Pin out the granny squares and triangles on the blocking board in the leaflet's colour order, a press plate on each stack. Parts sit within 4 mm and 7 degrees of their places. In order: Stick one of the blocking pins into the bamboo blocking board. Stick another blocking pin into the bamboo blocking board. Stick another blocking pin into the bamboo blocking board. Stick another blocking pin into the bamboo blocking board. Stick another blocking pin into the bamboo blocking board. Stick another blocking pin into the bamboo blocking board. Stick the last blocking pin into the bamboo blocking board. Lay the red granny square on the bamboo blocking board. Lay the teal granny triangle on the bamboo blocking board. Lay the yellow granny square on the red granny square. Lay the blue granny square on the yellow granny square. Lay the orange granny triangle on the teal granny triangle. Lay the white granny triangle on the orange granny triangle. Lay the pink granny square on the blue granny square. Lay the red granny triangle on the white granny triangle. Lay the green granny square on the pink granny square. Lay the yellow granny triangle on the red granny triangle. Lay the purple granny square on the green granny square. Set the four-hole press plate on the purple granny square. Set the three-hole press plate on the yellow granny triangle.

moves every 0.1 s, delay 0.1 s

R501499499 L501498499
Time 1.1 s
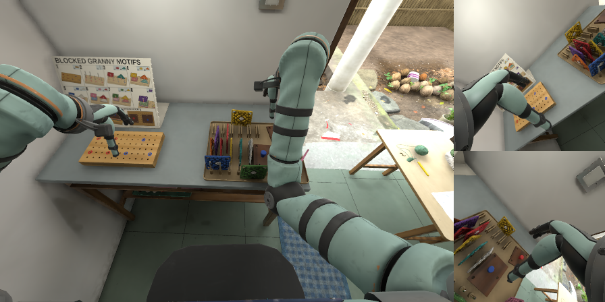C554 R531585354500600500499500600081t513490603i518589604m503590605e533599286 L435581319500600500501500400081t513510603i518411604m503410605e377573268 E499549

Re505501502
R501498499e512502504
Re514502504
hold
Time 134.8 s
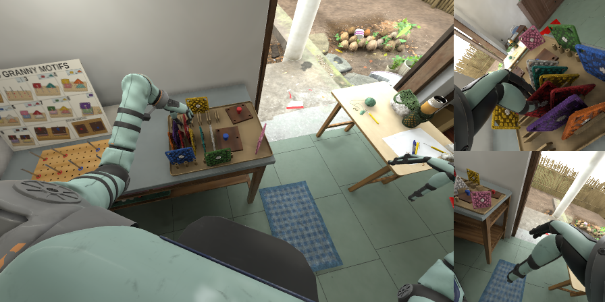C558 R611611292457591500501500600081t513490603i518589604m503590605e592614225 L454631362501600500402500481009t513471604i517449605m503450605e417608293 E520554

Lt500496500m500505500
Li500505500m500505500
Lt500501500i500505500m500500499
Li500505500m500500499
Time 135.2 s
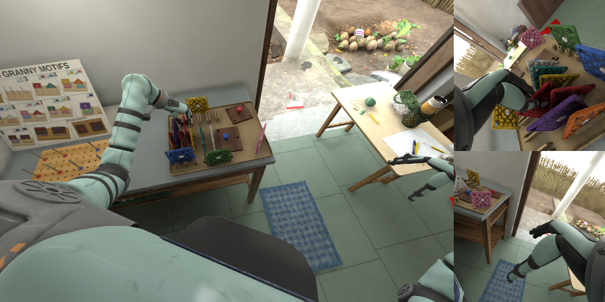C558 R611611292457591500501500600081t513490603i518589604m503590605e592614225 L454631362501600500402500481004t513469605i517453605m503454606e417608293 E520554

Lt500495499i500502499m500503499
Lt501489497i500503498m500504499
L500495499t501488497m500504499
L500487499i500504498
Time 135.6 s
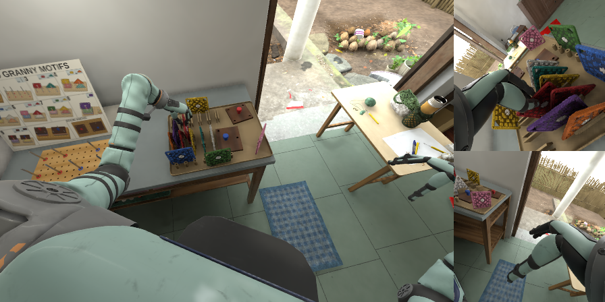C558 R611611292457591500501500600081t513490603i518589604m503590605e592614225 L454631362501600500402500481002t513469605i518454605m503455605e416608293 E520554

L499477499i500506498m501504498e496493507
L499467499t500492497
L500458499500500501500i499506498
L499449499499500502500
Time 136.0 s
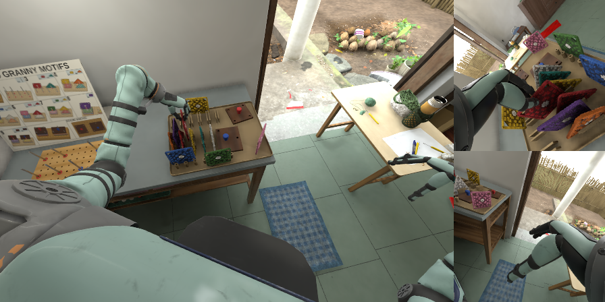C558 R611611292457591500501500600081t513490603i518589604m503590605e592614225 L454619362500600500402500481002t513469605i518454605m504455605e412603297 E520554

L488453495498500507500e476466518
L469468490496500515500e469464509
L455482486495500519500e464464500
L448490483496500520500e464467492
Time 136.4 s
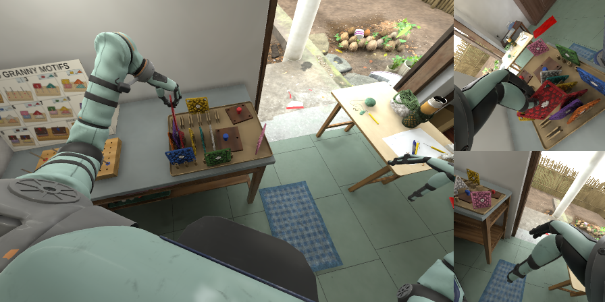C558 R611611292457590500501500600081t513490603i518589604m503590605e592614225 L447604360487599497403487481002t513469604i517454605m504455605e402591302 E520554

L445496482496500519500e467472486
L445499482496500518500e471476483
L445501482496500517500e475479481
L445503483496500517500e479482481
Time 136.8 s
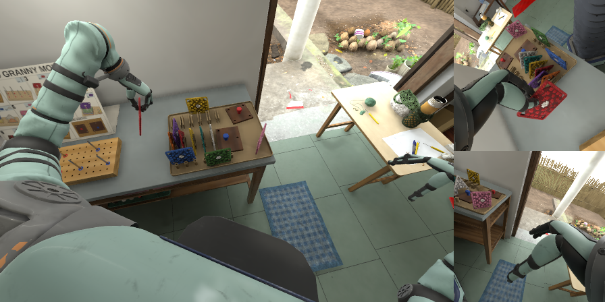C558 R611611292457590500501500600081t513490603i518589604m503590605e592614225 L419601352457590491412456482002t513469604i517454605m504455605e385577293 E520554

L445504482496500517500e482486480
L445505482496500517500e482484478
L444507482496500517500e484486478
L444508482496500517500e489495480
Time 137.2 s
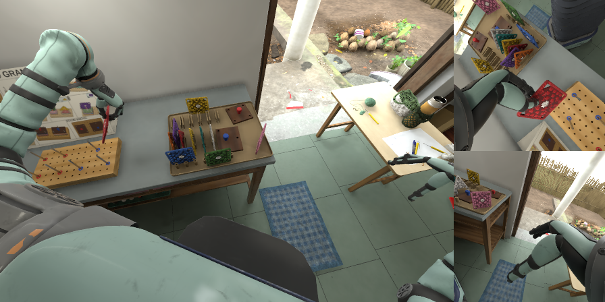C558 R611611292457591500501500600081t513490603i518589604m503590605e592614225 L394604345436576487425435485002t513469604i517454605m504455605e377571283 E520554

L445509482496500518500e490497479
L445510482496500518500e492499480
L446511482496500518500
L446513482497501518500
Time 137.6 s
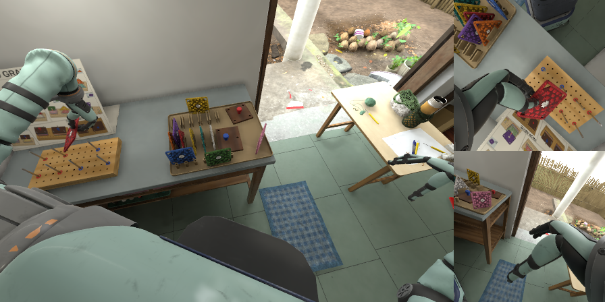C558 R611611292457591500501500600081t513490603i518589604m503590605e592614225 L369608338419557483444418489002t513469604i517454605m504455605e374572275 E520554

L446516482497501518500
L449518482496500519500
L456519484496500518500
L465521487497501517500
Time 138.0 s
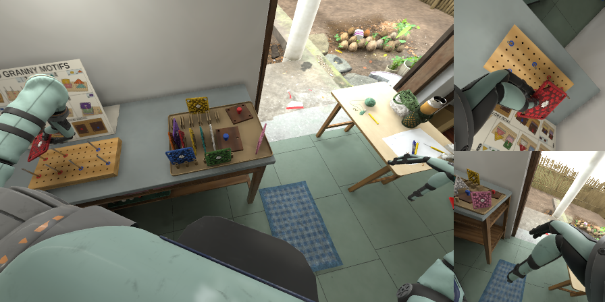C558 R611611292458591500501500600081t513490603i518589604m503590605e592614225 L346615331408533481468406494002t513469604i517454605m504455605e375579268 E520554

L477520491498501513500
L489517495498500508500
L497512497499500504500
L500506498500501502500
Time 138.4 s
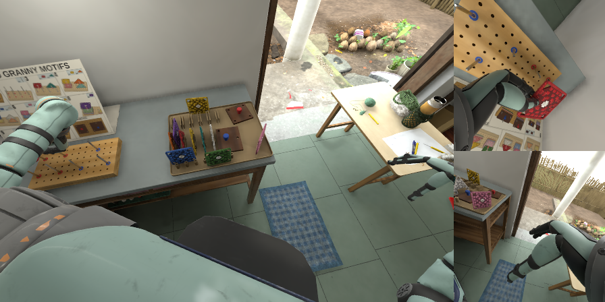C558 R611611292458591500501500600081t513490603i518589604m503590605e592614225 L337623328404517480484401497002t513469604i517454605m504455605e376582268 E520554

L500501498
hold
hold
hold
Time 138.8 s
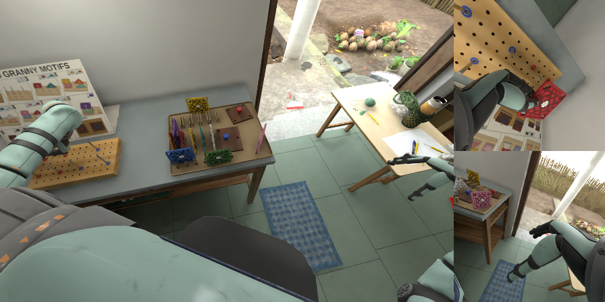C558 R611611292458591500501500600081t513490603i518589604m503590605e592614225 L337624328403516480485401497002t513469604i517454605m504455605e376582267 E520554

L501503499496502499500
L501507498493503498500
L501507498495502499500
L501506499
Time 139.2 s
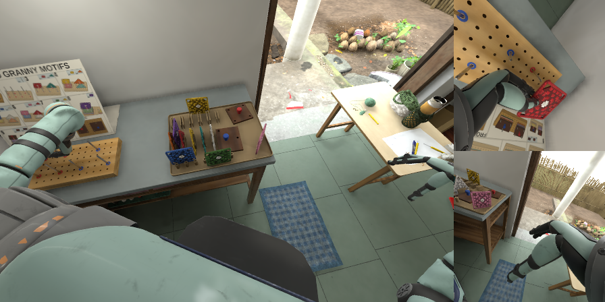C558 R611611292458591500501500600081t513490603i518589604m503590605e592614225 L337627328403516482483402505002t513469604i517454605m504455605e376583269 E520554

L500506499
L499506499
L499506498
L499507498
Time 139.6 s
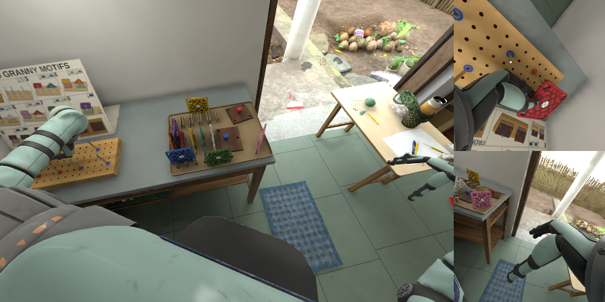C558 R611611292458591500501500600081t513490603i518589604m503590605e592614225 L337630328403516482483402505002t513469604i517454605m504455605e377584269 E520554

L500508499
L501508499
L501504499
L501500499
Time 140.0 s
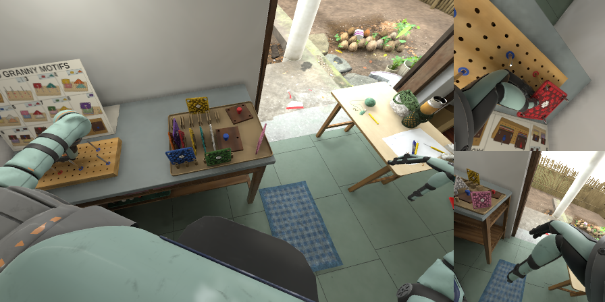C558 R611611292458591500501500600081t513490603i518589604m503590605e592614225 L337634327403516482483402505002t513469604i517454605m504455605e378585270 E520554

Li500505498m500505498
hold
hold
L500500499502500492500t500496499i500502499m500502499
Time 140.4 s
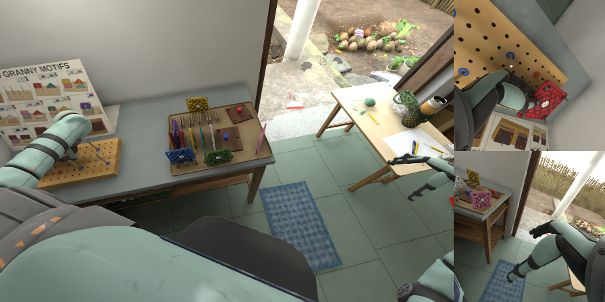C558 R611611292458591500501500600081t513490603i518589604m503590605e592614225 L337634328403516482483402505002t513469604i518454605m504455605e378585270 E520554

L499503499503499484500t500499500i499500500m500499500
L498505499503500483500t500501500i500499500
L499506499503500485500t500501500i500498500m500498500
L500504499503500486500t500502500i500498500m500498500
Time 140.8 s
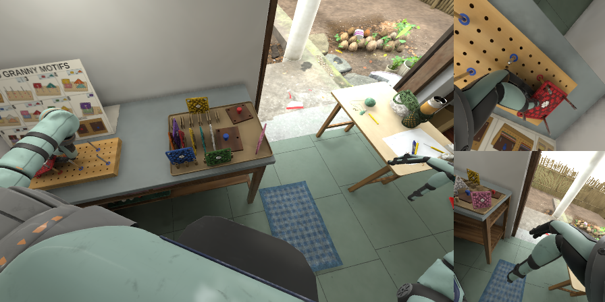C558 R611611292458591500501500600081t513490603i518589604m503590605e592614225 L337638328410539483460408500005t513470605i518452605m504454606e377584268 E520554

L502502499503500487500t500503500i500497500m500497500
L505500499503500489500t500504500i500495500m500495500
L508498500502500493500t500502500i500496500
L511496501500500497500t500501500
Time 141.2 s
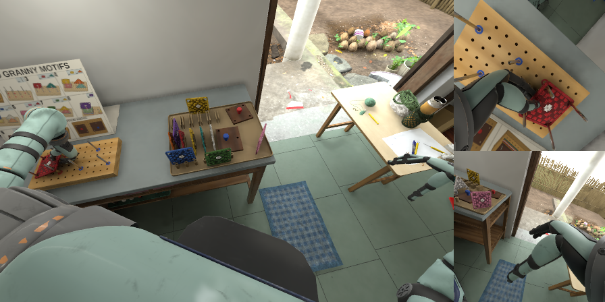C558 R611611292458591500501500600081t513490603i518589604m503590605e592614225 L339639328417554485446416497013t513474605i518448605m504449606e377584267 E520554

L512493501500500499500
L508485501e499498499
L503477499500500499500
L507470498502501496500
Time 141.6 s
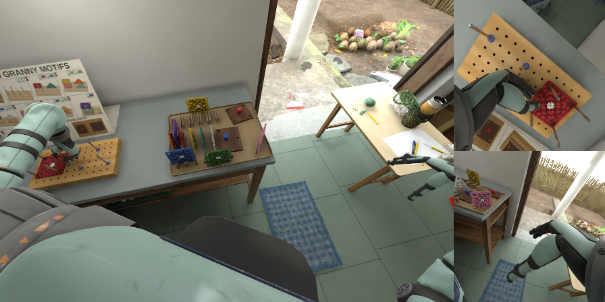C558 R611611292458591500501500600081t513490603i518589604m503590605e592614225 L342635329418555485445417497014t513474605i517447606m504448606e376583267 E520554

L515467499505502493500
L532472500508502490500
L548479501509502488500
L555485502509503487500e499503488
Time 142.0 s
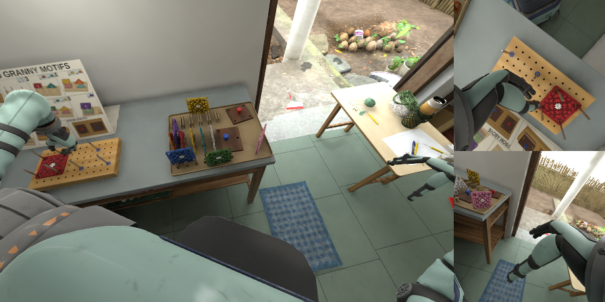C558 R611611293458591500501500600081t513490603i518589604m503590605e592614226 L356623330426567495433426491014t513474605i517447606m504448606e372577261 E520554

L557490502509503487500e502508491
L558493503509502487500e503509494
L558495503509502488500e504510497
L559497502509503488500e506513499
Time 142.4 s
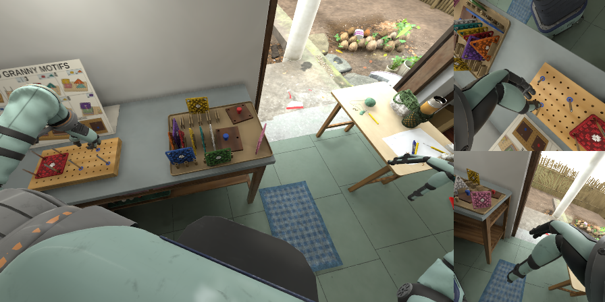C558 R611611292458591500501500600081t513490603i518589604m503590605e592614225 L382620331440579508421441485014t513474605i517447606m504448606e373581258 E520554

L559497503508503488500e508516502
L558499503508503488500e511520504
L559500503509503488500e514523505
L559500504509503488500e517525506
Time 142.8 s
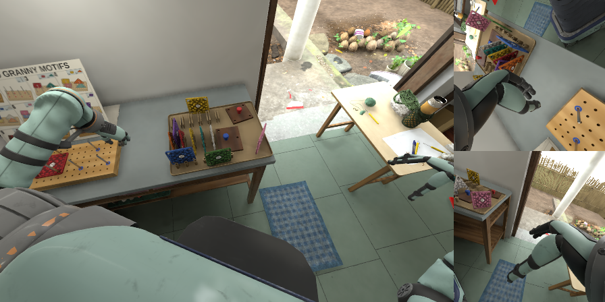C558 R611611292458591500501500600081t513490603i518589604m503590605e592614225 L408620333454586521411457482014t513474605i517447606m504448606e378589259 E520554

L559501504509503488500e520527508
L559503505509503488500e524530508
L559504505509503488500e529532507
L558504506510503488500e534533504
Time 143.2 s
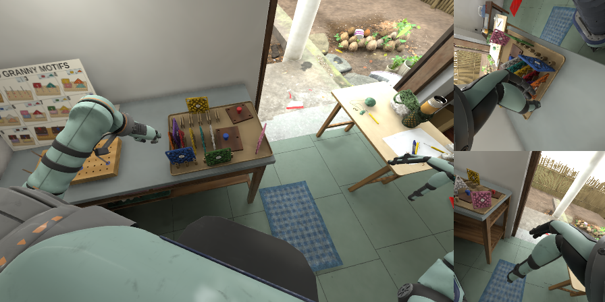C558 R611611292458591500501500600081t513490603i518589604m503590605e592614225 L435622336470589534405475481014t513474605i517447606m504448606e388601263 E520554

L558506506510503488500e538533501
L556508507510503488500e542532498
L553510508511503488500
L545512509510503488500
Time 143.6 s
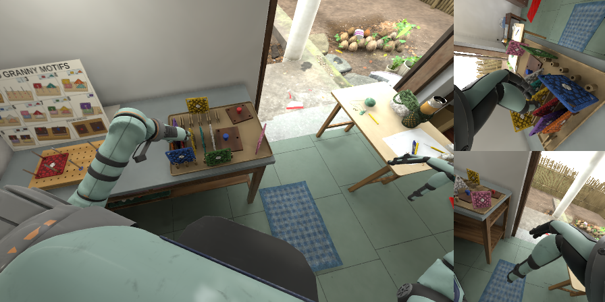C558 R611611292458591500501500600081t513490603i518589604m503590605e592614225 L457625339485588546402492483014t513474605i517447606m504448606e401612263 E520554

L534513510509503489500
L520514510507502492500
L509513508505501496500
L503507505503500498500
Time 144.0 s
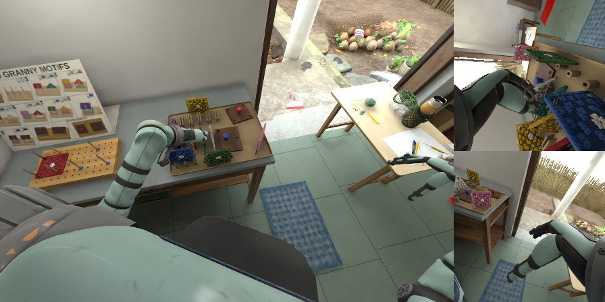C558 R611611292457591500501500600081t513490603i518589604m503590605e592614225 L470632344498583556401508486014t513474605i517447606m504448606e414620259 E520554

L500502501501500499500
hold
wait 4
L499499500
hold
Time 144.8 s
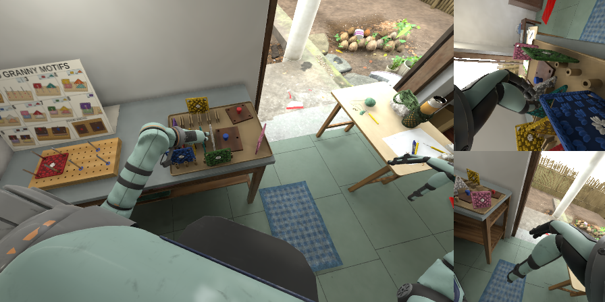C558 R611611292457590500501500600081t513490603i518589604m503590605e592614225 L470633345499582557401508486014t513474605i517447606m504448606e414620258 E520554

hold
hold
L500505502
L500510505500500499500e506503500
L500510507
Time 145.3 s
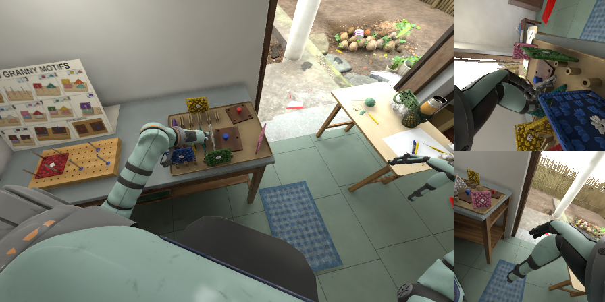C558 R611611292457591500501500600081t513490603i518589604m503590605e592614225 L470634345499582557401508486014t513474605i517447606m504448606e414620259 E520554

L500510507
L499507505
L499504503
hold
